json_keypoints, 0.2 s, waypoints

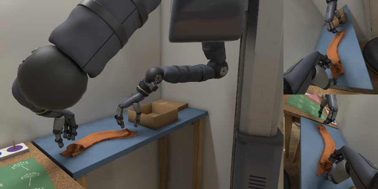R 329 -93 47, 2 1 -100, 90 43 2, 38, tips 15 21 124, 21 73 126, 4 73 126, -12 74 122, -28 76 109. L 458 128 59, 0 -2 -100, -2 100 -2, 37, tips 15 -21 124, 21 -73 125, 4 -73 125, -12 -74 122, -28 -75 109. Base. Camera -8 660 357, 34 -91 -22, -94 -34 -3
{"right": {"points": [326.6, -94.6, 166.8, 303.0, -105.7, 46.2, 354.9, -81.2, 47.4], "thumb": [14.8, 20.8, 124.5], "index": [21.1, 73.3, 125.8], "middle": [3.6, 73.2, 125.6], "ring": [-12.2, 74.3, 121.8], "little": [-27.9, 75.8, 109.4]}, "left": {"points": [458.3, 131.1, 179.1, 457.7, 157.1, 58.5, 458.9, 99.6, 59.8], "thumb": [14.9, -20.8, 124.4], "index": [20.9, -73.2, 125.3], "middle": [3.9, -73.3, 125.3], "ring": [-12.3, -73.9, 121.7], "little": [-27.5, -75.2, 109.2]}, "base": [0.0, 0.0, 0.000]}

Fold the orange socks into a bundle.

{"right": {"points": [321.7, -96.8, 167.6, 297.2, -108.2, 46.0, 357.6, -79.7, 49.5], "thumb": [14.8, 13.8, 124.5], "index": [21.1, 80.3, 125.8], "middle": [3.6, 80.3, 125.6], "ring": [-12.2, 80.3, 121.8], "little": [-27.9, 82.8, 109.4]}, "left": {"points": [459.8, 158.8, 194.9, 458.6, 185.2, 73.2, 460.0, 118.6, 77.0], "thumb": [14.9, -13.8, 124.4], "index": [20.9, -80.2, 125.3], "middle": [3.9, -80.3, 125.3], "ring": [-12.3, -80.9, 121.7], "little": [-27.5, -82.2, 109.2]}}
